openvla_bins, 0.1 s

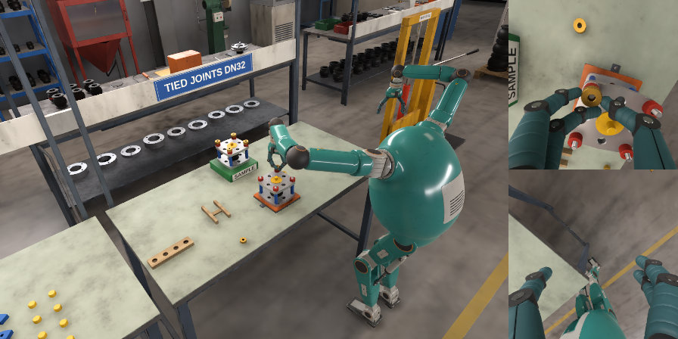R 793 -340 1983, 5 82 57, 100 -3 -6, 121, tips 0 -70 145, 12 68 146, -12 68 147. L 113 -13 1711, 5 82 57, 81 31 -50, 11, tips 0 18 144, 12 -24 147, -12 4 137. Base. Camera 1111, -5 -82 -57

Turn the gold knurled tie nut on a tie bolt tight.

128 128 128 128 128 128 243 128 128 128 128 128 128 128 128 128 128 128 128 128 128 128 41 128 131 128 128 127 128 128 120 130 128 128 128
